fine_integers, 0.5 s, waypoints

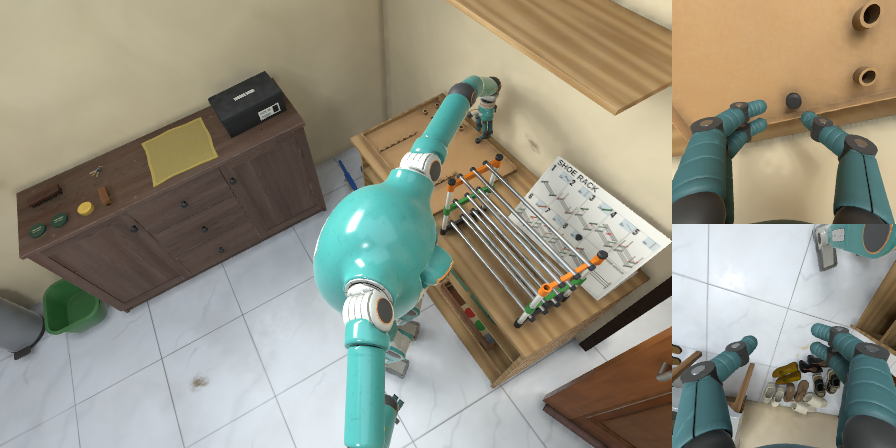R 124 -393 636, -1 2 -100, 34 94 2, 59, tips 0 -39 145, 12 37 146, -12 37 146. L 161 802 803, 2 -5 -100, -53 85 -5, 37, tips 0 28 145, 12 -27 146, -12 -27 147. Base. Camera 216 -532 2115, -31 45 -84, 92 37 -14
12376,-39259,63595,-5426,-30817,-320,5907,0,-3872,14531,1151,3745,14628,-1151,3746,14628,16117,80233,80304,-8577,30172,-758,3742,0,2779,14509,1151,-2679,14642,-1152,-2666,14665,0,0,0

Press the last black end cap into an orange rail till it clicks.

12355,-39258,63619,-5394,-30819,-333,5965,0,-3900,14534,1152,3780,14632,-1152,3780,14632,15521,81681,79028,-9243,29965,-603,3752,0,2790,14498,1152,-2663,14627,-1152,-2720,14644,-13,8,1
